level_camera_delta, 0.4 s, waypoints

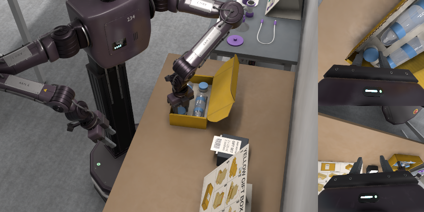R -253 1260 970, 48 88 6, -9 -2 100, 53. L 20 1405 1223, 1 100 0, 86 -1 51, 44. Base. Camera 1456, -4 74 67, 100 6 0

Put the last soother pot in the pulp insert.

R500500500 L501500501500500501512 B500500500
